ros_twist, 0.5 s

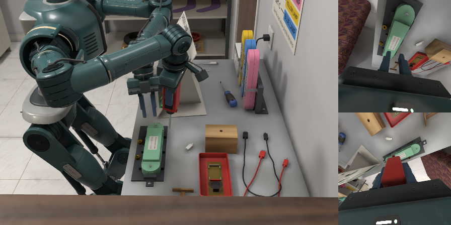R 411 -291 1045, -9 27 -96, -32 -92 -23, 42. L 329 -205 920, 12 -33 -94, 99 14 8, 23. Base. Camera 468 -1212 1638, -6 81 -58, 100 5 -3

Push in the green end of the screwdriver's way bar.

right_twist: {linear: {x: -0.110, y: -0.057, z: 0.012}, angular: {x: 0.03, y: 0.49, z: -1.23}}
right_gripper: {position: 0.032}
left_twist: {linear: {x: -0.018, y: -0.039, z: 0.108}, angular: {x: -0.68, y: -0.12, z: 0.19}}
left_gripper: {position: 0.001}
cmd_vel: {linear: {x: 0.000, y: 0.000}, angular: {z: 0.000}}
